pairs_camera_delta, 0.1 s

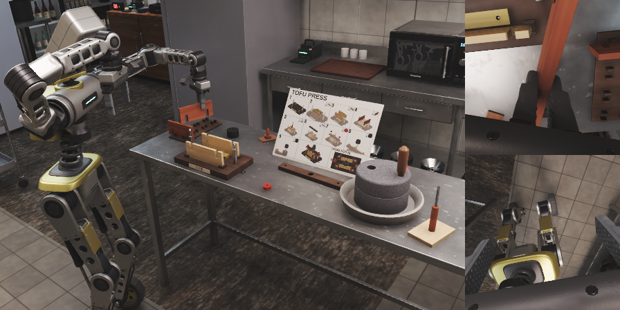R -371 -163 1491, 6 89 45, -19 45 -87, 110. L -136 -216 2003, 6 89 45, -53 -35 77, 11. Base. Camera 1760, -6 -89 -45

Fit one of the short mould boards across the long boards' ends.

R: position x=+0 y=+0 z=+0 | L: position x=+2 y=+13 z=-18 rotation rx=-0.5 ry=-7.1 rz=-3.6 grip=-11 | base forward=+0 left=+0 turn_left=+0.0
